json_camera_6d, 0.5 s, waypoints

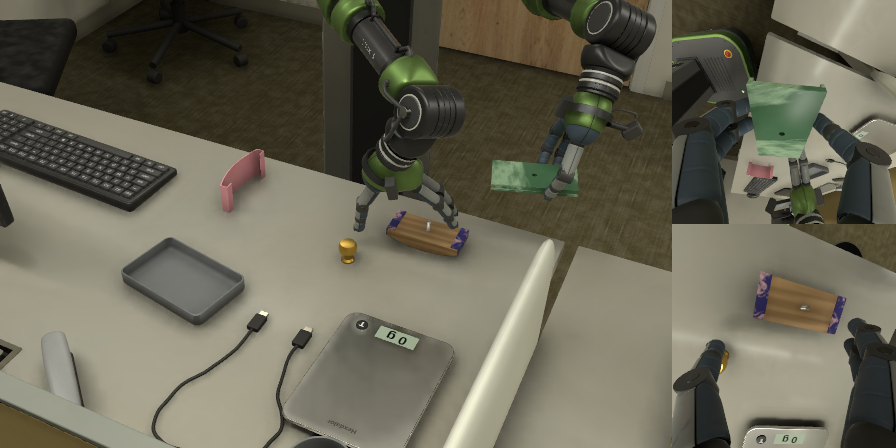R 109 -7 1351, 22 63 75, 97 -9 -22, 126, tips 0 -75 145, 12 74 146, -12 74 147. L 326 -73 1296, -27 71 65, -19 62 -76, 59, tips 0 38 145, 12 -39 146, -12 -39 146. Base. Camera 907, 0 -78 -62
{"right": {"position": [0.109, -0.007, 1.351], "rotation": [0.069, -0.775, 0.629, 0.972, -0.090, -0.217], "gripper": 0.126, "thumb": [0.000, -0.075, 0.145], "index": [0.012, 0.074, 0.146], "middle": [-0.012, 0.074, 0.147]}, "left": {"position": [0.326, -0.073, 1.296], "rotation": [0.945, 0.326, 0.034, -0.186, 0.620, -0.762], "gripper": 0.059, "thumb": [0.000, 0.038, 0.145], "index": [0.012, -0.039, 0.146], "middle": [-0.012, -0.039, 0.146]}, "base": [0.000, 0.000, 0.000]}

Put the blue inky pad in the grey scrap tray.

{"right": {"position": [0.117, -0.007, 1.354], "rotation": [0.803, -0.534, 0.264, 0.540, 0.467, -0.700], "gripper": 0.126, "thumb": [0.000, -0.075, 0.145], "index": [0.012, 0.073, 0.146], "middle": [-0.012, 0.074, 0.146]}, "left": {"position": [0.326, -0.073, 1.296], "rotation": [0.945, 0.326, 0.035, -0.186, 0.620, -0.763], "gripper": 0.044, "thumb": [0.000, 0.021, 0.142], "index": [0.012, -0.024, 0.144], "middle": [-0.012, -0.024, 0.144]}, "base": [0.000, 0.000, 0.000]}
